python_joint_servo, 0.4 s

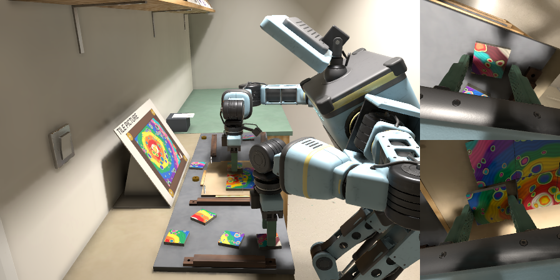R joints 117 20 -87 105 88 -92 -96, 455 -36 51, 1 1 -100, -1 100 1, 54. L joints 135 86 -106 132 -89 89 -128, 358 382 48, 0 0 -100, -10 99 0, 63. Torso joints 375. Base. Camera 410 1130 558, 11 -94 -33, -99 -9 -5
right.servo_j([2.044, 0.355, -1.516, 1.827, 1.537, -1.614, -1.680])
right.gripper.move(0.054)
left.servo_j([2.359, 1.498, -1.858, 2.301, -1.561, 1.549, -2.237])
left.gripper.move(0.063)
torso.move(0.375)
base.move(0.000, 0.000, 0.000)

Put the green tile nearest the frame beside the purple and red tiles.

right.servo_j([2.023, 0.359, -1.529, 1.834, 1.512, -1.598, -1.678])
right.gripper.move(0.044)
left.servo_j([2.313, 1.494, -1.879, 2.301, -1.608, 1.500, -2.224])
